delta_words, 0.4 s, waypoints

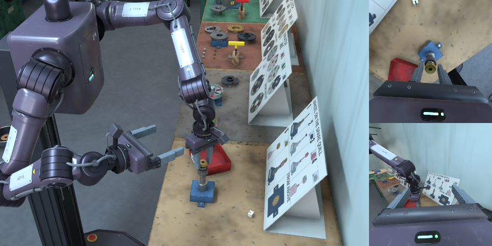R -60 674 884, 79 8 60, 61 -1 -80, 110. L 47 934 1102, -1 100 0, -81 0 -59, 37. Base. Camera 1082, -1 57 82, 100 1 0

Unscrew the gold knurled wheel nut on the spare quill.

R right 0 L right 0 cw 51 B500500500
